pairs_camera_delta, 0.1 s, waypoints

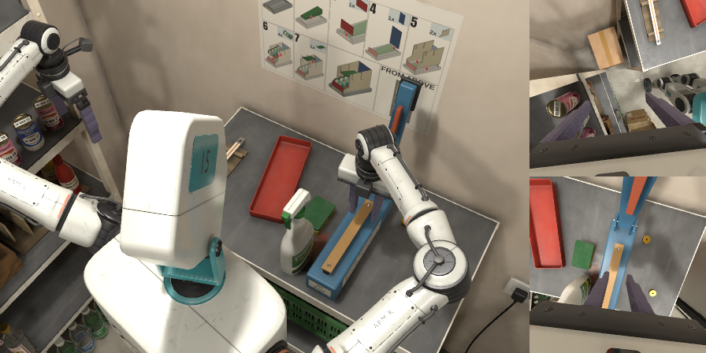R 233 81 1308, 6 57 82, 89 34 -31, 40. L -452 -130 1354, 4 61 79, 74 52 -43, 128. Camera 1253, -4 -61 -79

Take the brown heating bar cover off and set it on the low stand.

R: position x=-21 y=+19 z=+9 rotation rx=-1.5 ry=+1.4 rz=+4.1 | L: position x=+1 y=+0 z=+0 rotation rx=+0.0 ry=-0.5 rz=-0.6
